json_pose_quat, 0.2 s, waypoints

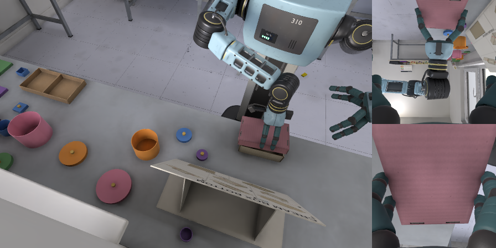R 399 133 89, 4 11 -99, -95 -30 -7, 112, tips 18 -66 130, 19 68 130, -19 68 130, -19 -65 129. L 344 263 250, 20 -78 -59, 97 24 0, 112, tips 19 84 120, 19 -83 120, -19 -83 120, -19 83 121. Base. Camera 932 124 781, -47 -32 -82, -56 83 -1
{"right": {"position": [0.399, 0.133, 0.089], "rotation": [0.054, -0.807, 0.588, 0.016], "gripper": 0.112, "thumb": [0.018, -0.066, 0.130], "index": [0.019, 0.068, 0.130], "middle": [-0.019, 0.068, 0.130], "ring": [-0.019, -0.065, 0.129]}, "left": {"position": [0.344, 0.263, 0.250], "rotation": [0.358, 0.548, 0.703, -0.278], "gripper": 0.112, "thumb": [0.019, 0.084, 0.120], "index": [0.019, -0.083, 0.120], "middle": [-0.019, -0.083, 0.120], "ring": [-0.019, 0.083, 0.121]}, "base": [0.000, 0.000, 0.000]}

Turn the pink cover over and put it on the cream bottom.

{"right": {"position": [0.404, 0.142, 0.087], "gripper": 0.104, "thumb": [0.019, -0.058, 0.133], "index": [0.019, 0.048, 0.136], "middle": [-0.019, 0.045, 0.137], "ring": [-0.019, -0.036, 0.134]}, "left": {"middle": [-0.019, -0.084, 0.119]}}
